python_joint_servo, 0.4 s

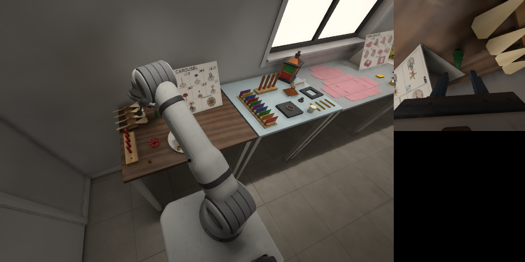R joints -17 52 79 -42 36 80, 770 124 85, 43 -28 -86, 52 85 -1, 46. Torso joints 522. Base. Camera -5 123 728, 59 -22 -78, -36 -93 0
arm.servo_j([-0.293, 0.900, 1.383, -0.725, 0.623, 1.391])
arm.gripper.move(0.046)
torso.move(0.522)
base.move(0.000, 0.000, 0.000)

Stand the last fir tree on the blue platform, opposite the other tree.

arm.servo_j([-0.289, 0.961, 1.385, -0.764, 0.566, 1.450])
